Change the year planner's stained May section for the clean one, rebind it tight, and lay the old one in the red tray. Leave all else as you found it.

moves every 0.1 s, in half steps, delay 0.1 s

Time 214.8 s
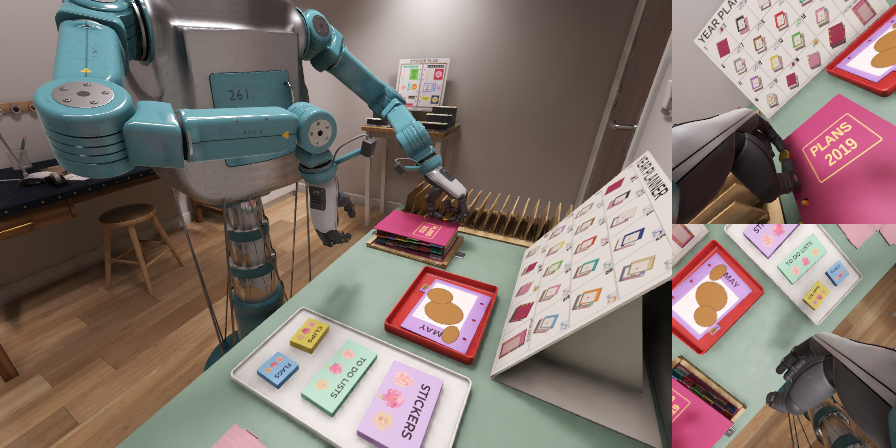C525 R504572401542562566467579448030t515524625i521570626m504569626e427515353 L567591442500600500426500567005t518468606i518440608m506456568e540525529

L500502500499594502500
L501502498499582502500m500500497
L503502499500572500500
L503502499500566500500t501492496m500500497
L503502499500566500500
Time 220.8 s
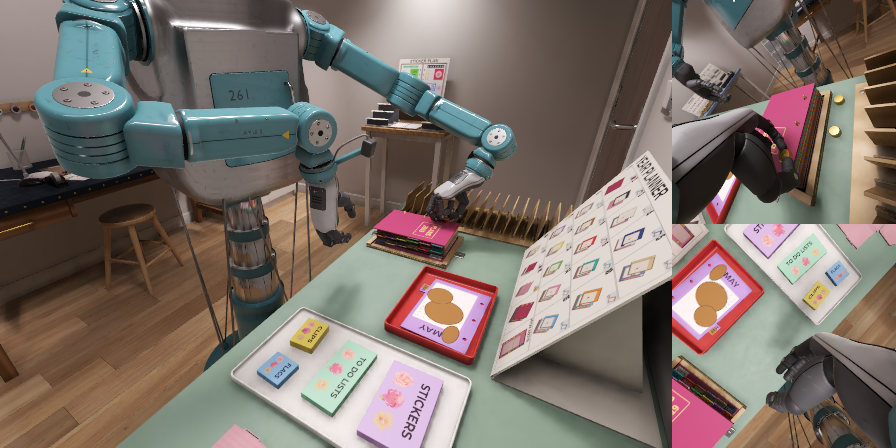C525 R504572402542562566467579448030t515524625i521570626m504569626e427515353 L566592441499600498600501506005t519467606i520440608m507455562e547518487

L499502497503532499500t500501500i500499500
L499502497503472499500
L500502500503422499500t500502500i500498500
L502502501502394501500t500502500i500498500
L501500503500386500500t500504501i500496500e509510632
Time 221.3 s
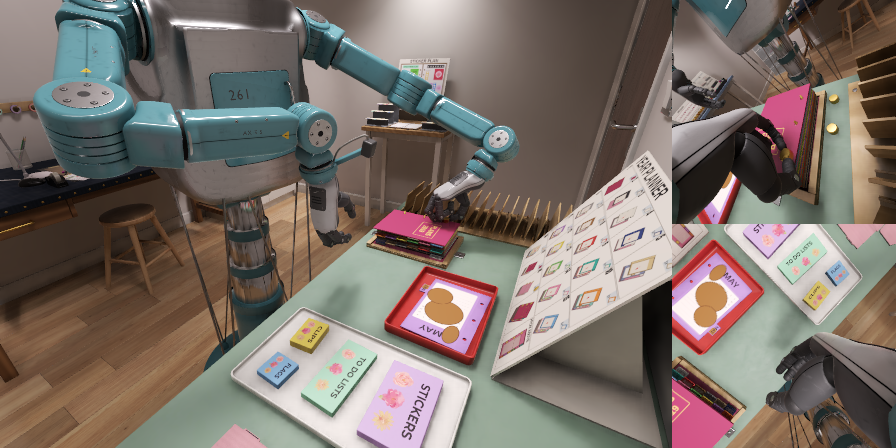C525 R504572401542562566467579448030t515524625i521570626m504569626e427515353 L566592441500600500593500537009t519470606i520438608m507455562e548520496

L501498503500386500500t499507501i499494500m500501505
L501498503497386501500t498505500i498495500m500501506
L504500502497396501500t499502499m500499507
L501500503497412501500m500500506
L502500501498424499500t500499500i499500500m500500505
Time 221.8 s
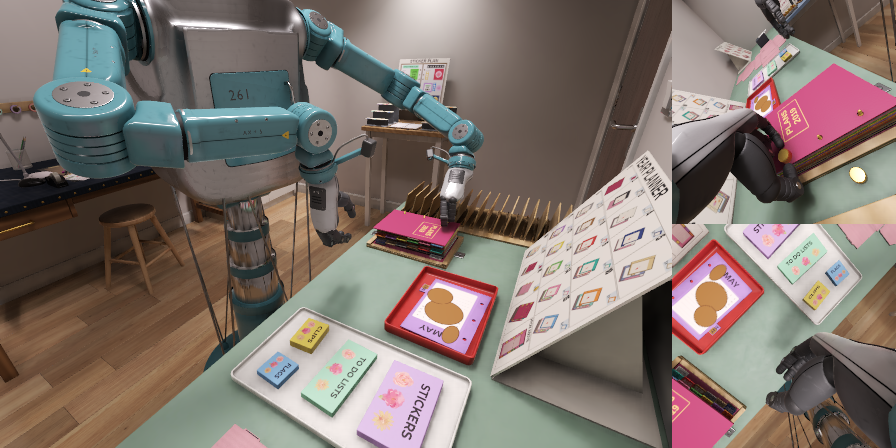C525 R504572401542562566467579448030t515524625i521570626m504569626e427515353 L567592441500600501523499597017t517476606i518432608m507456570e547518523

L499498502498428499500
L497498501499430502500m500500502e483510532
L496500498499430502500e466540526
L498502499500422500500t500495500i500505500e448570516
L502500501501408498500e437584503
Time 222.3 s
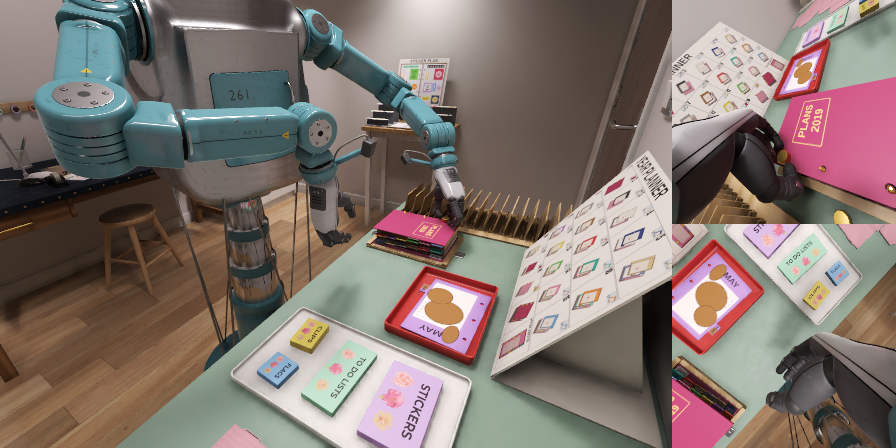C525 R504572401542562566467579448030t515524625i521570626m504569626e427515353 L566592441499600501459499591015t517474607i517433608m507456574e540524531

L503500504501394498500i500505500
L503500504499386497500t500498500i500505500
L501500503501384498500t500498500i500505500
L499500502503386499500t500498500i500505500
L497500501503402499500t500501499i500501499
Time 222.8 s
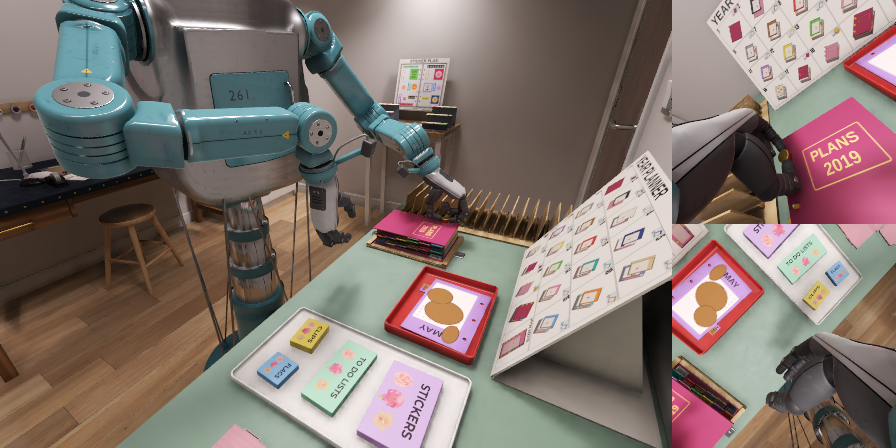C525 R504572401542562566467579448030t515524625i521570626m504569626e427515353 L567592442499600499401500515007t517470607i518440609m507456574e524545518

L497500501503444499500t501497498i501504497m500500498
L497502501503500499500t501493497i501507496m500500497e504496497
L500502500502558501500t501492497i502509496m500500497e527470555
L500502500502598501500t501492497i502510496m500500497
L500502500500612500500m500500497
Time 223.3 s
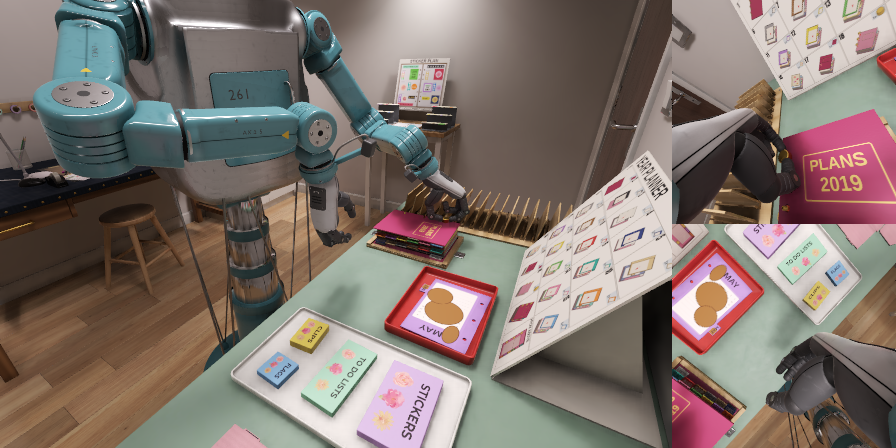C525 R504572401542562566467579448030t515524625i521570626m504569626e427515353 L567592442500600500402500518005t518468606i518441608m507456571e524545516

L500502500500614500500t500491496m500500497
L498502499501608503500m500500497
L498502499501602503500
L500502500499590502500m500500497
L502502501499580502500
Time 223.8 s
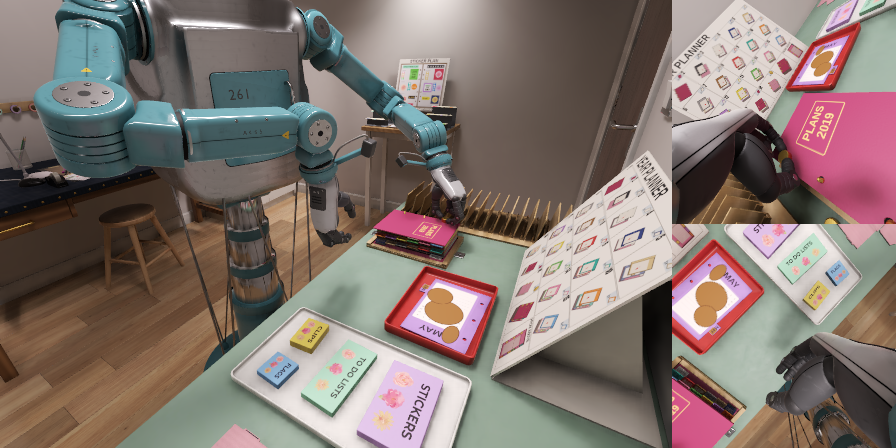C525 R504572401542562566467579448030t515524625i521570626m504569626e427515353 L567592441500600500467500594005t518468606i519440608m507456566e540525531

L503502499500578500500m500500497
L503502499500580500500
L503502499500584500500
L501502498499590502500
L502502496499602502500
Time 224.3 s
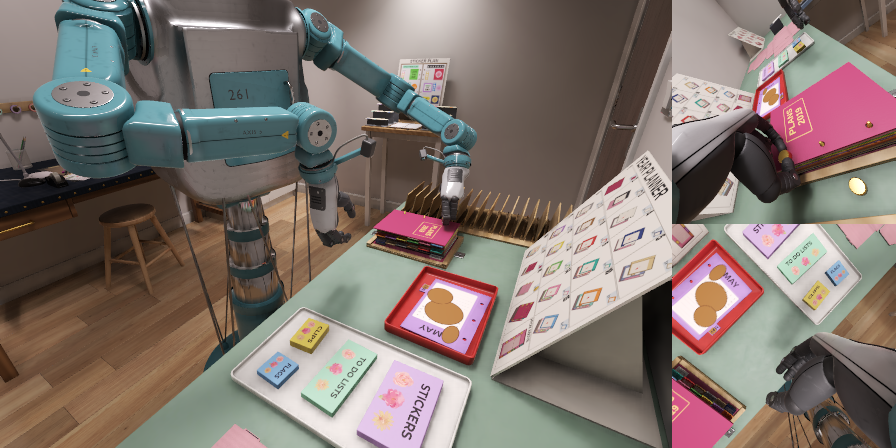C525 R504572401542562566467579448030t515524625i521570626m504569626e427515353 L567592441500600500539500592005t518468606i519440608m507456563e545523520

L500502496500612500500
L499502497500616500500
L499502497500616500500
L497502496500616500500e498470362
L497500496502596501500t500495498i501506497m500499500
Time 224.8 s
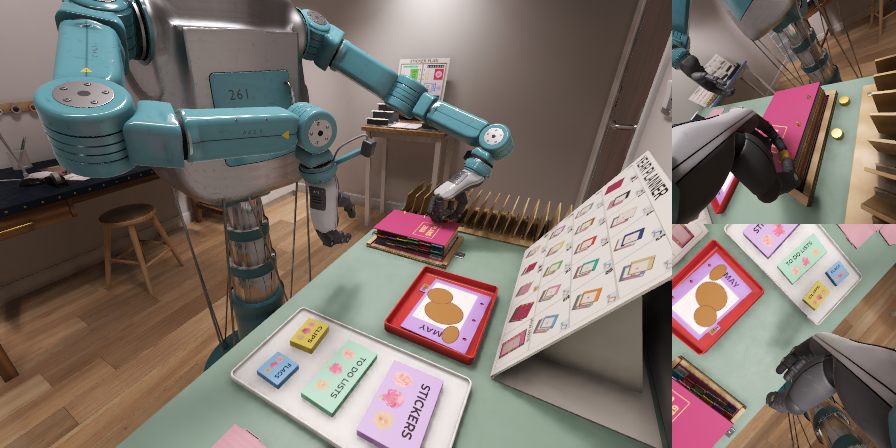C525 R504572402542562566467579448030t515524625i521570626m504569626e427515353 L566592441500600499599500514005t518468606i519440608m507456563e547520489

L500500496502552501500t500499500i500501500m500499500
L500500496500498500500t500501500i500499500m500501500
L499502497500442500500t500502500i500499500m500501500
L501502498500404500500t500503500i500498499
L502500501500388500500t500503501i500498500e509518632
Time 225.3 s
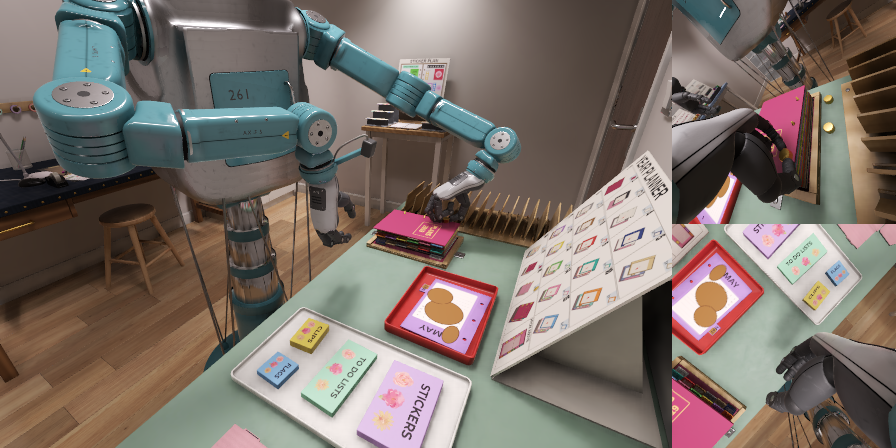C525 R504572401542562566467579448030t515524625i521570626m504569626e427515353 L566592441500600500598500520007t519469607i519439609m507456563e547519487

L502498501500386500500t499507501i499493500m500500503
L502498501497386501500t499505500m500500506
L502498501497390501500t499502499i499495499m500500506
L501498503497400501500m500500506
L501500503498410499500i499500500m499500505
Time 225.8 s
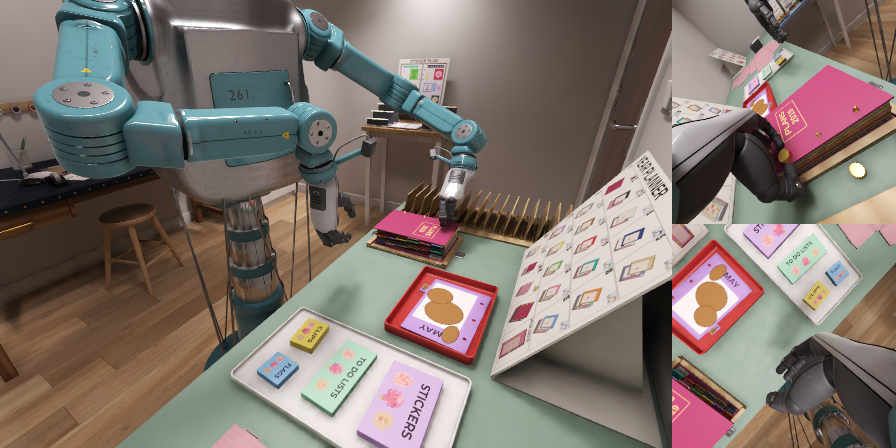C525 R504572401542562566467579448030t515524625i521570626m504569626e427515353 L567592441500600501535499594017t518475607i518431608m507456569e546522518

L500500500498418499500e482502549
L496500498497420501500m500500502e465530537
L496500498497420501500e447558524
L499500502500408500500m500500501e430580507
L503500504500394500500t500498500i500502500
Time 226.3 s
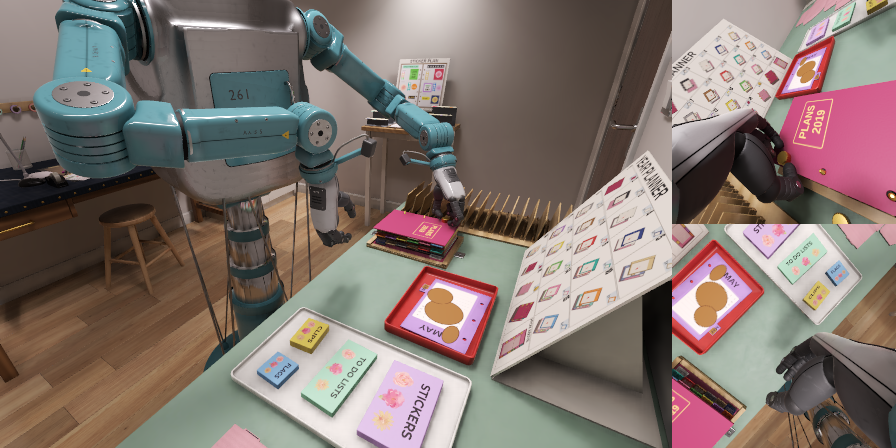C525 R504572401542562566467579448030t515524625i521570626m504569626e427515353 L566592441499600500462500592016t517475606i517432608m506457574e538526531

L503500504501386498500t500495500i501505500
L501500503501384498500i501505500
L499502502501384498500i501505500
L497502501503388499500t500498500i500505500
L496500500503422499500t500502500i500505500
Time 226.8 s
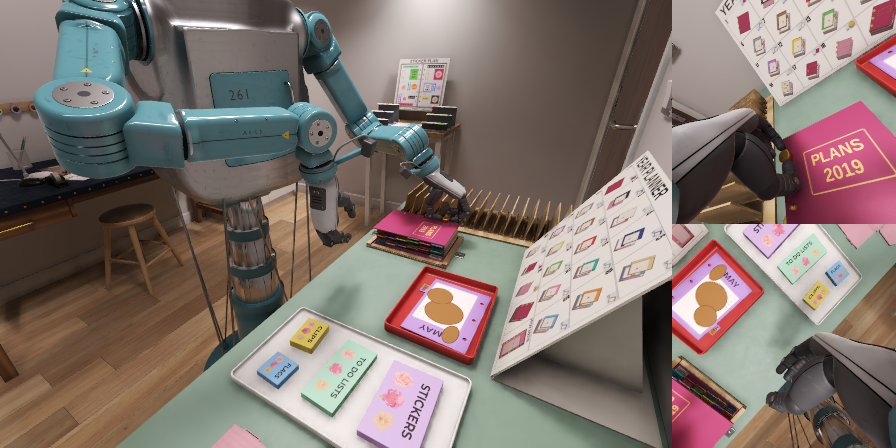C525 R504572401542562566467579448030t515524625i521570626m504569626e427515353 L567592442500600499400500505008t517470607i518438608m506457574e517550513

L496500498502466501500i500501500
Lt500498499i500503498m500500499
Lt500494497i501506496m500500497
Lt501491496i502508495m500500497
Lm500500497
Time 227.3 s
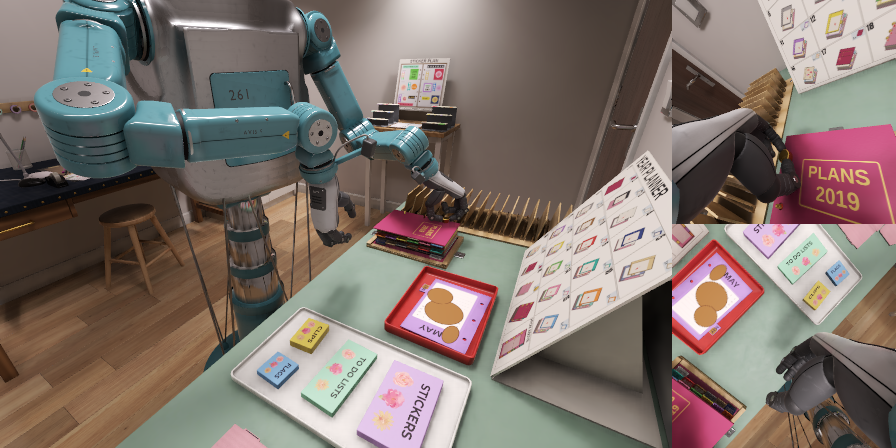C525 R504572401542562566467579448030t515524625i521570626m504569626e427515353 L567592442500600499400500490005t517468605i518440607m506457572e515551508

L498500499500518500500t501492498i502510496m500500497
L501500498500560500500m500500497e528478562
L501502498500598500500t500493497m500500497
L501502498500612500500m500500497
L501502498500612500500
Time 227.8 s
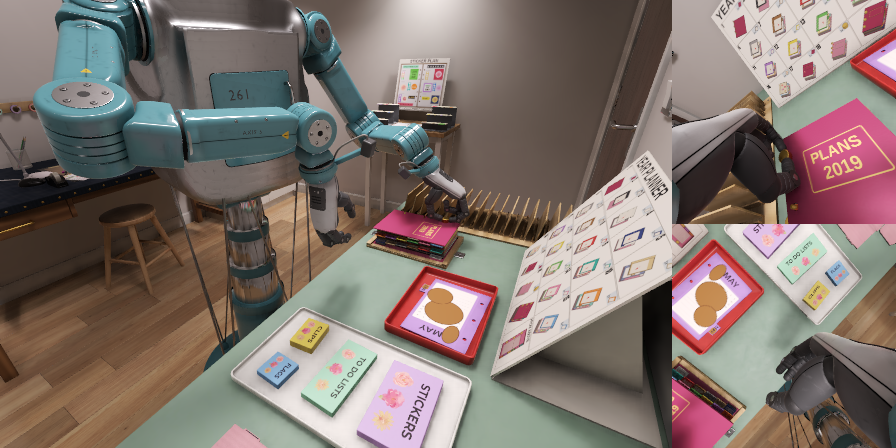C525 R504572402542562566467579448030t515524625i521570626m504569626e427515353 L567592442500600500412500548004t518468606i519440608m506457567e524544524

L499502497499610502500m500500497
L499502497499604502500
L501502498499594502500e564428506
L501502498500584500500i501510495m500499498
L503502499500582500500
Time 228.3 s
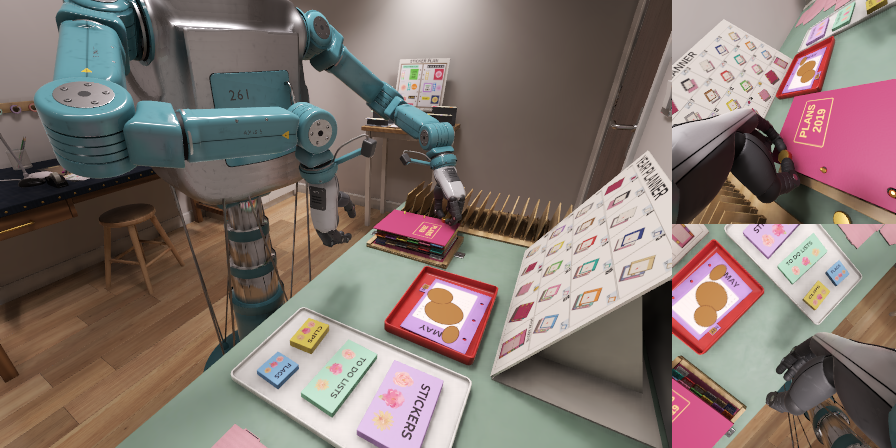C525 R504572401542562566467579448030t515524625i521570626m504569626e427515353 L567592441500600500484500599005t518468606i519440608m506456564e540526530

L503502499500584500500
L501502498500588500500
L501502498500596500500
L499502497502606501500
L499502497502612501500
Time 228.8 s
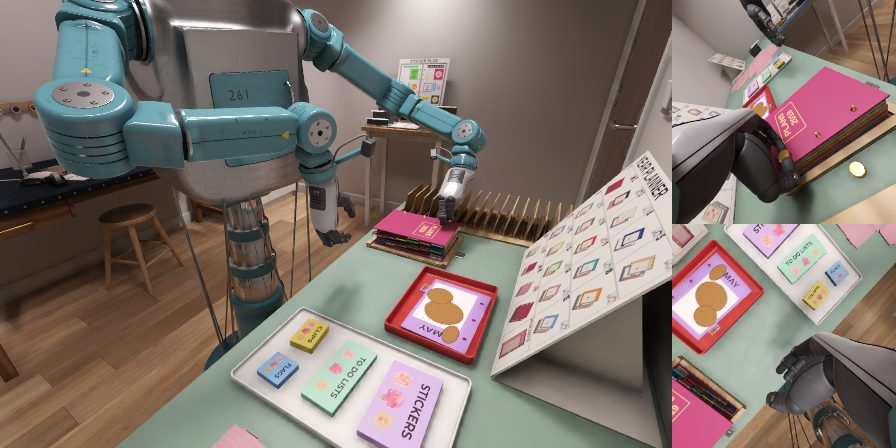C525 R504572402542562566467579448030t515524625i521570626m504569626e427515353 L567592441500600500563500578005t519468606i518440608m506456563e545525513

L499502497502616501500
L497502496500616500500
L497502496502614501500t499494497i502509495m500499500
L499500497503580499500t499497499i501504498
L499500497503532499500t500501500i500500501m500501500
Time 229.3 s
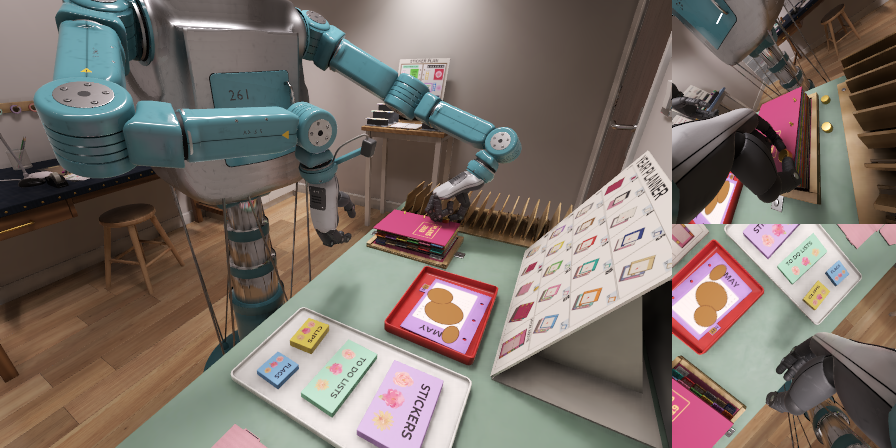C525 R504572401542562566467579448030t515524625i521570626m504569626e427515353 L566592441500600499600500494005t519468606i518440608m506455562e545520482

L500502500503472499500i500499500m500501500e508500526
L500502500502422501500t500502500i500499499
L502502501502394501500t500503500i500498499
L502500501502386501500t499504500i499496500
L501498503499386502500t499507500i499492500m500501505
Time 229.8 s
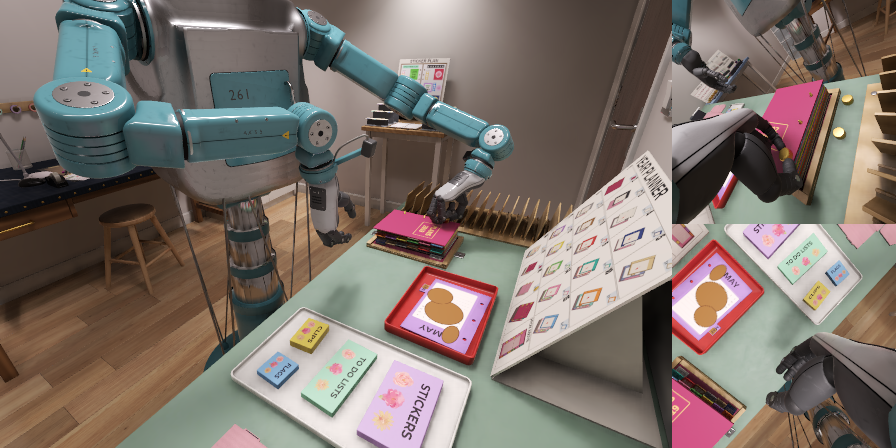C525 R504572401542562566467579448030t515524625i521570626m504569626e427515353 L567592441501600501583499556010t519471606i518437608m506456563e546524502

L501500503497386501500t498504500i499494500m500501506e484504623
L503500504500392500500t499501500m500500506
L501500503500400500500t499499500i500499500m500500506
L497500501497406501500i500501500m500500505e478502565
L496500500497412501500m500500504e462530548
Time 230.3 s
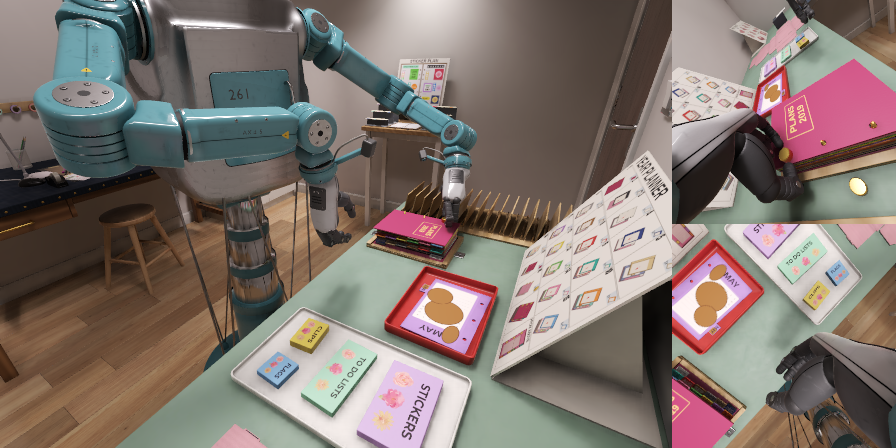C525 R504572401542562566467579448030t515524625i521570626m504569626e427515353 L567592441500600502511498599016t517475606i517431608m506457571e544523524

L496498498497414501500e443560528
L500500500498408499500t500495500i500505500e428576508
L503500504501398498500i501505500
L502500505501390498500i501505500
L501500503501386498500i501505500
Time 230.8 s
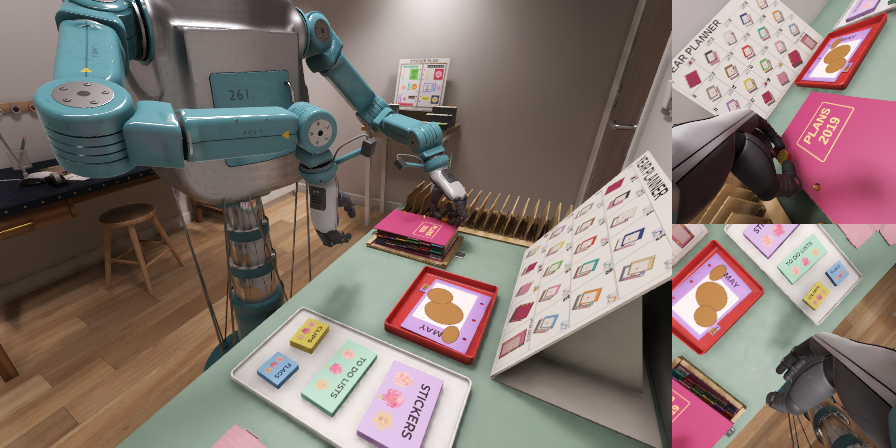C525 R504572401542562566467579448030t515524625i521570626m504569626e427515353 L567592442499600500426500567009t517470606i518436608m506457574e525541527

L499500502503386499500t500499500i500505500
L499500502503384499500t500502500i500505500
L497500501503410499500t501500499i500501499
L496500500503454499500t501495498i501504497m500500498
L497502501502512501500t501492497i502507495m500500497
